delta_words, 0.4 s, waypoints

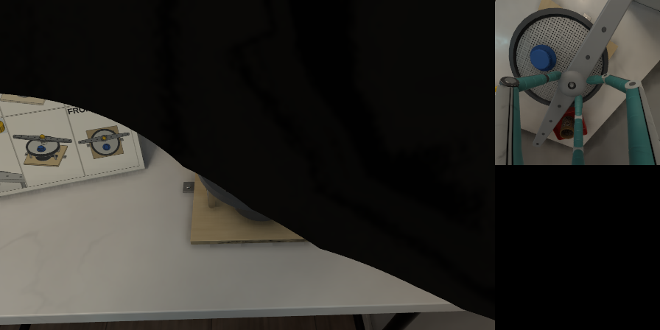R 26 406 483, 0 100 0, -3 0 100, 46, tips 0 -39 199, 20 13 198, -20 14 198. Base. Camera 560, 1 75 66, 100 -1 0

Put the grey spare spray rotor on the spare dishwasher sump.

R right 1 down 13 tipaway 0 close 15t500527494i499482497m502481497 B500500500
